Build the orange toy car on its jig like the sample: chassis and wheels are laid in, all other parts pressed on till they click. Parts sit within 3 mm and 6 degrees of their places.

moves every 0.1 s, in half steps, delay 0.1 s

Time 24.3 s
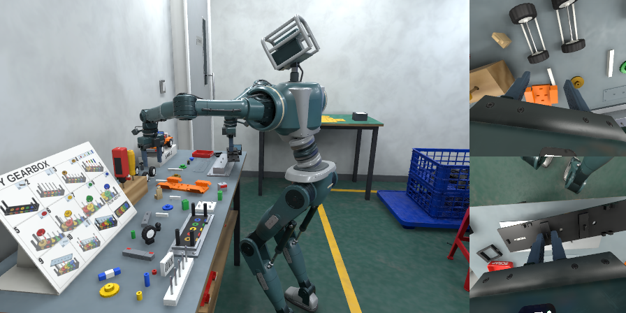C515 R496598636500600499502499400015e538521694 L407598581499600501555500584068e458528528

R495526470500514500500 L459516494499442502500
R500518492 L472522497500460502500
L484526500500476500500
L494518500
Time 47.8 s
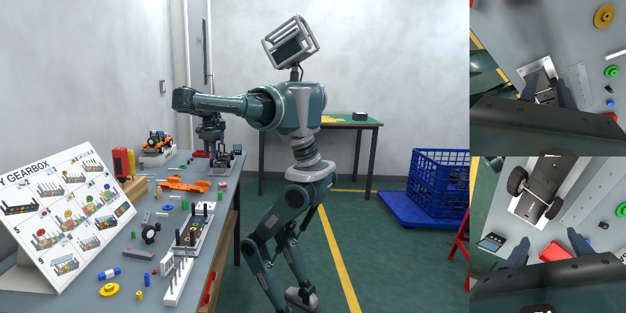C515 R474596666500600500424500435075e541532700 L471596606500600500427500568036e456522535

L465538435500462500500
L480538464498478500500
L493530487
hold
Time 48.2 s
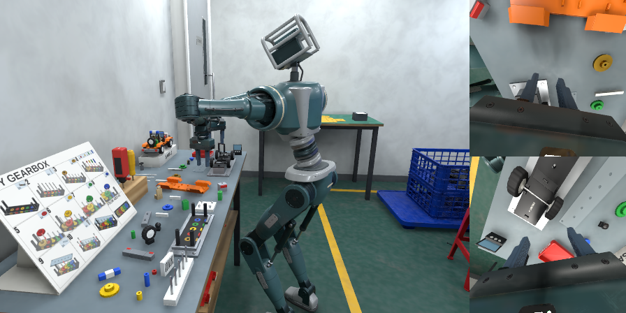C515 R475596667500600500424500435075e541532700 L464605593500600500411500546036e461528521

hold
L500500500
hold
B499502504
B497506518
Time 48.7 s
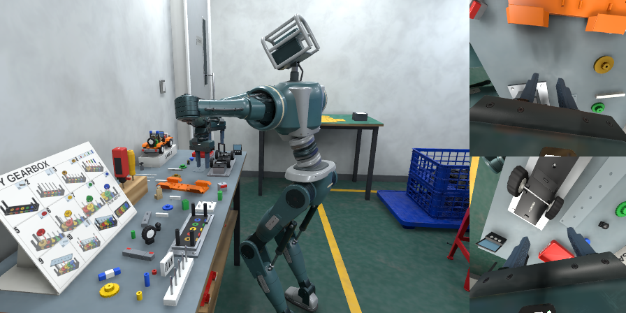C515 R475596667500600500424500435075e541532700 L463606592500600500411500546036e461528521

B494513536
B492518553
B490521561
B489521562
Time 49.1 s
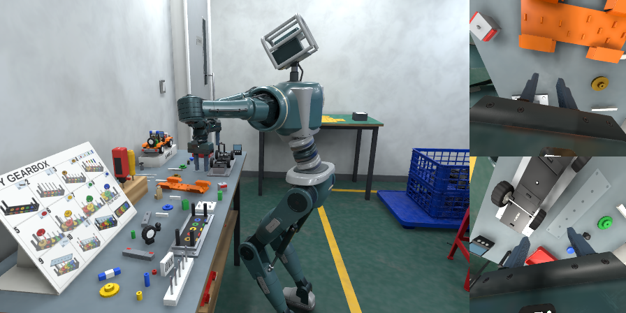C515 R467596652500600500430500429075e531532692 L463606578500600500407500538036e467528506

B490519555
B493514541
B497507522
B499504512
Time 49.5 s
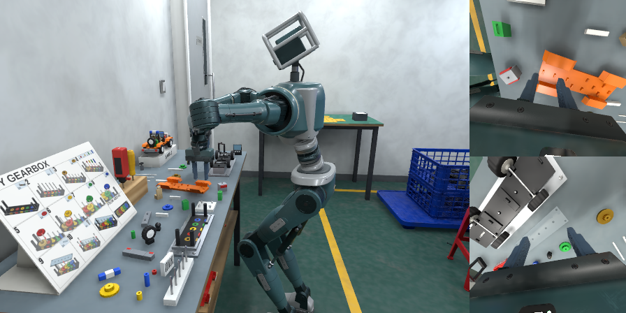C515 R458596625500600500443500418075e514532674 L466606551500600500402500522036e482528481

B499506518
B498513536
B497519553
B496523562
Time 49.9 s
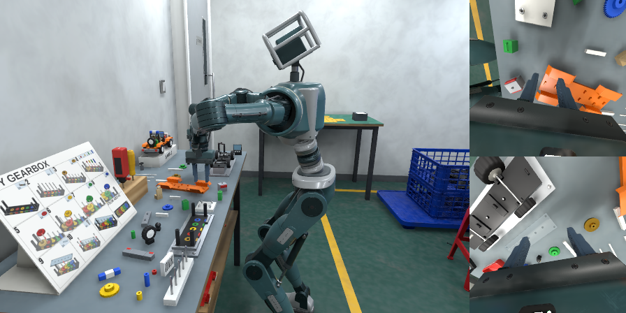C515 R455596616500600500448500415075e508532668 L468605542500600499401500516036e487528473

B496523562
B496520555
B497515541
B499508522
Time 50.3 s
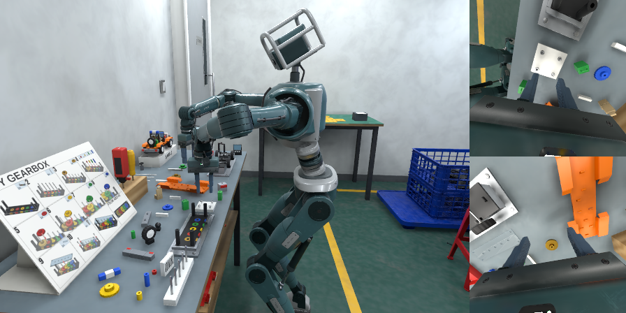C515 R449596584500600500464500407075e492532646 L474606514500600500400500498036e506528450

hold
R499500502498500500500
hold
hold
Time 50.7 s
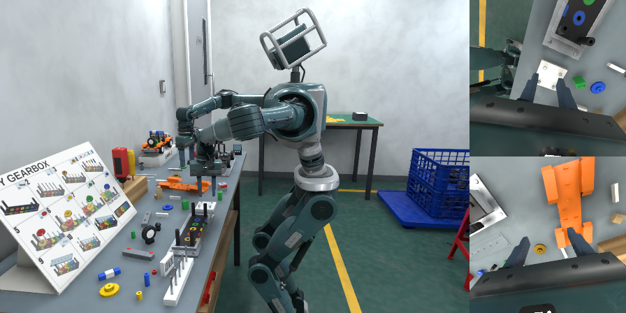C515 R448596578500600500467500406075e489532641 L476606508500600500400500495036e511528446

hold
hold
R500500498 L500496498
R499502488 L493478489500494500500
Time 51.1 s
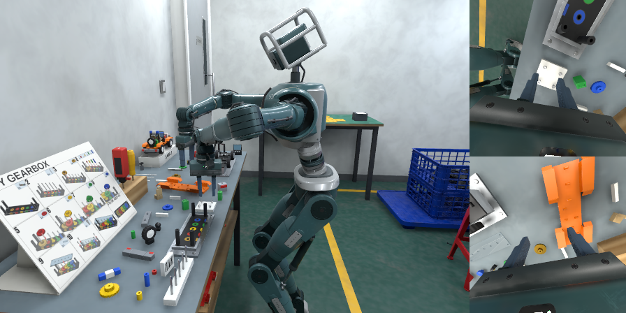C515 R448596578500600499467499406075e489532641 L476606509500600500400500495036e511528446

R499510471 L485460473500488500500
R498532453 L467466442500474500500
R497554439 L452484415500460500500
R496564435 L444494401500452500500
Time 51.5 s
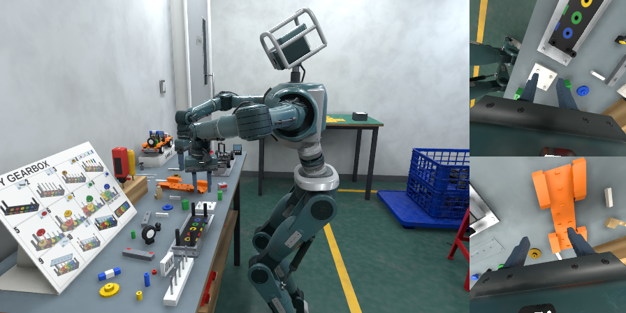C515 R448600571500600499467499406075e488534636 L472599500500600500402500481036e515528443

R498558443500498500500 L444498401500452500500
R499544463 L444500401498452500500
R499534482 L441500399498452500500
R499518494 L443504399499452502500e499496502
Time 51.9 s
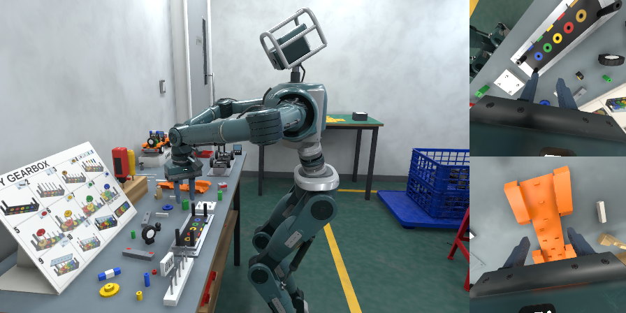C515 R448612561500600500468500405075e488541623 L460599479500600501415500448036e522530440

L444506401499454502500
L444508401499454502500
L444512401498452500500
L444514401498452500500
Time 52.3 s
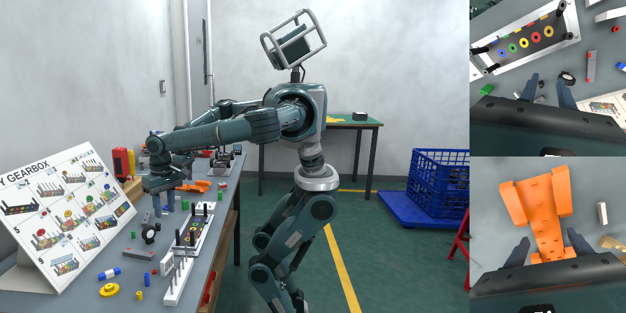C515 R448613560500600499468500405075e488542622 L448600458500600501437500422036e521529440

L444516403499454502500
L451530411499460502500
L459546428498466500500
L475550457498478500500
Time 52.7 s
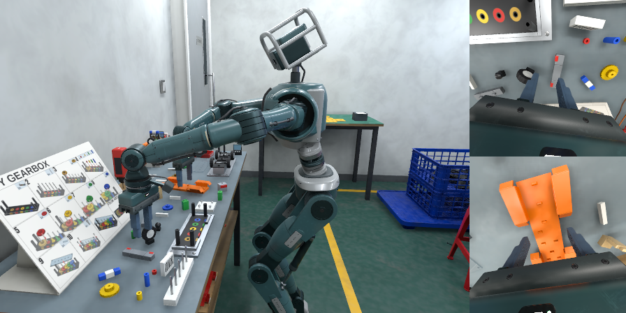C515 R448613560500600499468499405075e488542622 L438605438499600500465500406036e512531445

L489544482
L497526497
hold
hold
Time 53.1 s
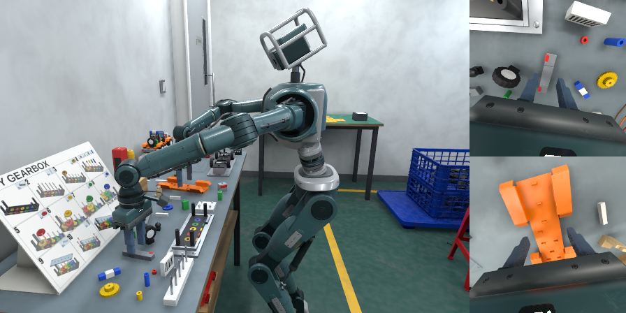C515 R448613560500600499468500405075e488542622 L435612434499600500471499404036e506535448

hold
hold
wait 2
R498516500 L502514501502500500500
R499530502 L505526503
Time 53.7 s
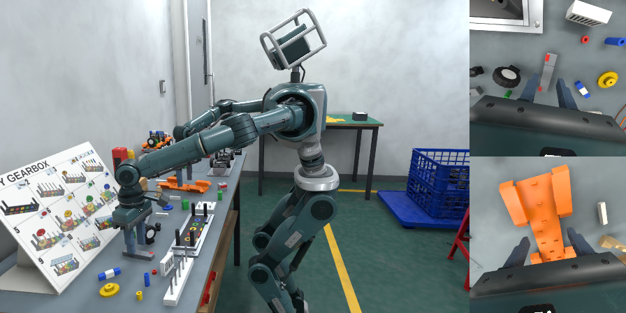C515 R448613560500600499468499405075e488542622 L435612434499600500471499404036e506535448

R499532502 L505530503501500498500
R500524500 L502522501
R500514500 L500512500
hold
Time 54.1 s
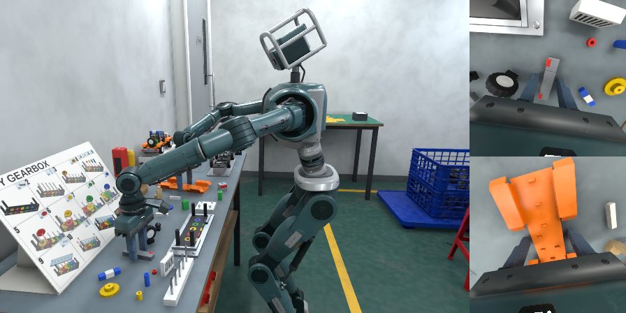C515 R447619561500600499468499405075e489545621 L436618435500600501471501404036e505537449

hold
R500500502502500500460 L500500500500500500464
R500500500502500500460
R500500500500500500460
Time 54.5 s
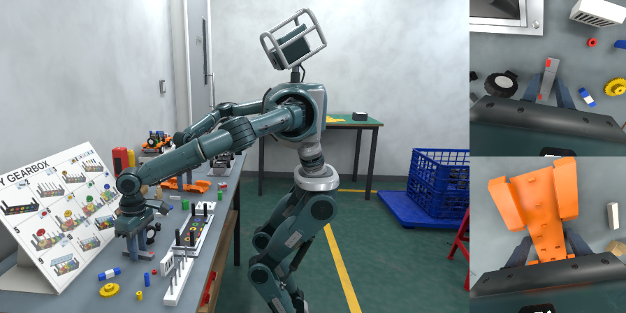C515 R447619561500600500468500405066e489546621 L436618435500600501471501404027e505537450

R500500500500500500460
R500500500500500500490
R500500500500500500490
R500500500500500500490
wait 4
R501476504 L500474502
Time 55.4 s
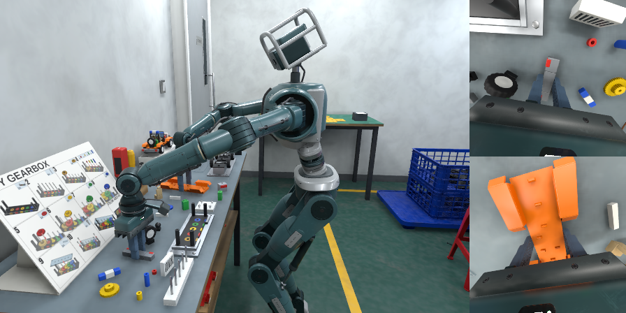C515 R447619561500600500468500405058e489546620 L436618435500600501471501404019e505537450

R507450513 L499444504500502500500
R520436538 L504418517500510500500
R537442563 L512414538500518500500e530460480
R547454581 L517432568500532500500e532464481
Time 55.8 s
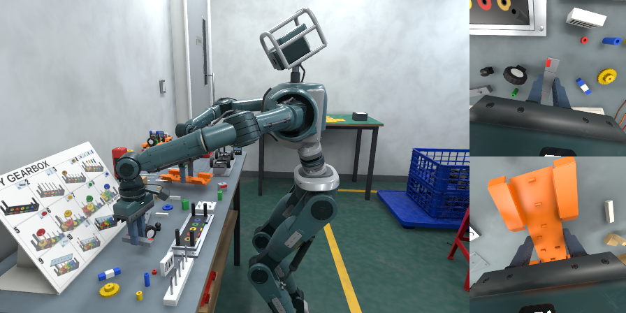C515 R450610566500600500468500405058e488541627 L437606437500600501467501406019e508533447

R554464589 L523454591500544500500
R554472591 L530472602500552498500
R552472592 L531478604501552498500
R554474591 L529484606502552500500
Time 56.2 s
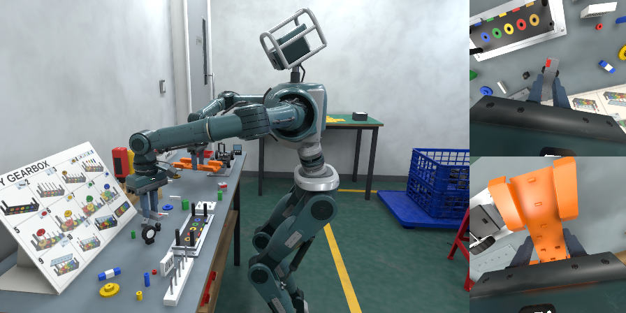C515 R461602584500600500468500405058e491534649 L442596456500600500438500421019e514528444

R555474593 L529486606502552500500
R554476591 L531490606502552500500
R552478592e563480587 L529494606502554500500e477488514
R553480594 L530498608500554500500
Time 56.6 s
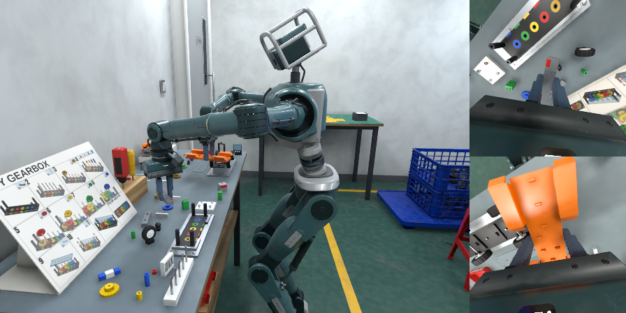C515 R472597604500600500468500405058e501530669 L448594478500600500413500450019e514527444

R555482595 L529498606500552500500
R555484595 L529500606500552498500
R555486593 L530500608501554498500
R555488593 L530500608502554500500e454484539
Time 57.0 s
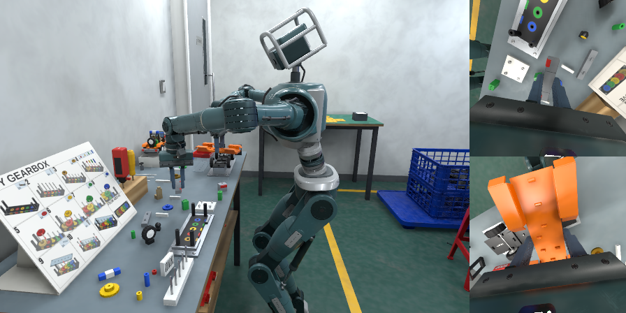C515 R484593624500600500468500405058e518528686 L454593501500600499401500487019e507524448

R555490595 L529500606502554500500e452480545
R555490593 L529498604500552500500
R552492592 L529500606500552500500
R552496590 L532500608502554500500
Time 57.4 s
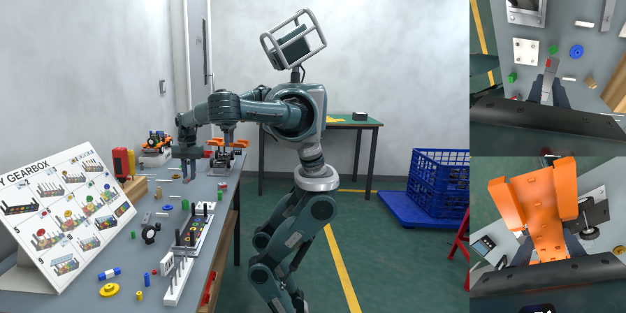C515 R494591641500600500468500405058e541529699 L459593521500600499402500521019e496521458

R547504581 L529500606502552500500
R530516552 L529500604502552500500
R514526523 L529500604500552500500
R504520507 L527500605500552502500e459492591
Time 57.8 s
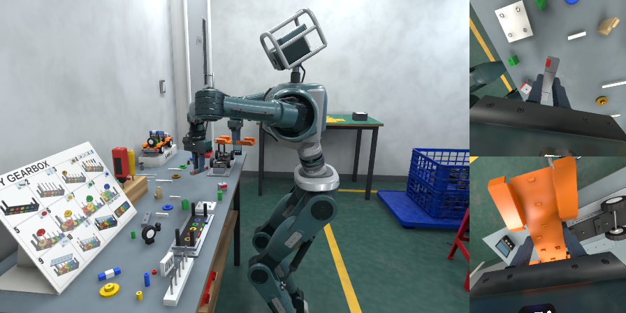C515 R503592657500600500468500405058e563533703 L465594543500600499418501557019e485520474

R500508502 L529500604502552501500e466494593
L530498608502554500500
L529500606502554500500
L527500607502554501500
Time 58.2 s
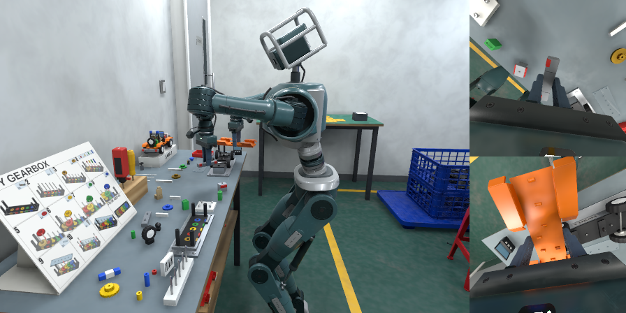C515 R504595658500600500468500405058e563533703 L472593569500600499450501587019e477520494

L529500604502552501500
L529498604500552500500
L529502604500552500500
L527518596502546501500
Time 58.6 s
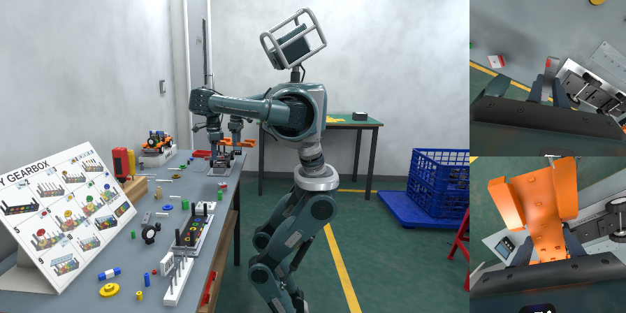C515 R504595658500600500468500405058e563533703 L478593591499600499487501599019e475522516

L520534578502538501500
L512540547502524501500
L503536518
L501524504500502500500
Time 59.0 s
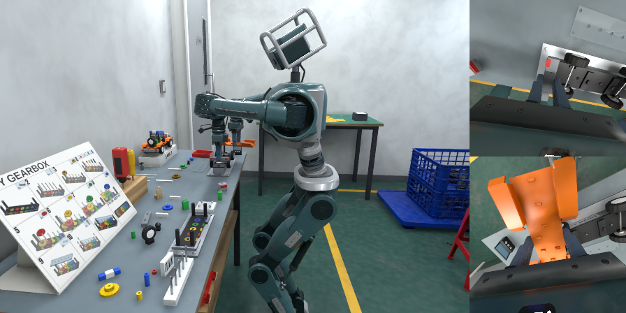C515 R504595658500600500468500405058e563533703 L482600605499600500511500599019e477527532

hold
L500500500500500500500
hold
hold
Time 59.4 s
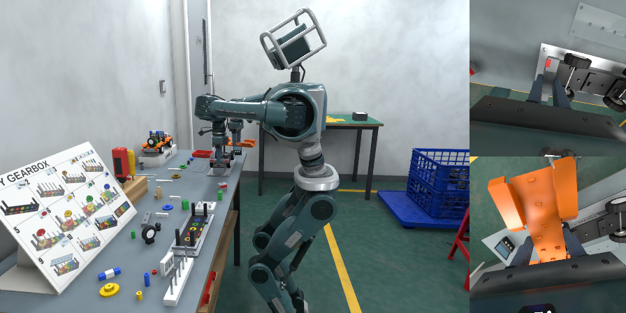C515 R504595658500600500468500405058e563533703 L482602605499600500511500599019e477529533

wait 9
L502500500
hold
hold
hold
hold
hold
hold
L496510501
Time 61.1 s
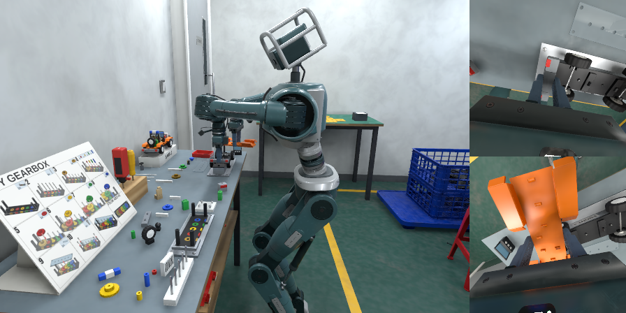C515 R504595658500600500468500405058e563533703 L482602605499600500511500599019e477529533

L493518504
L495518503
L499512502
L500508500
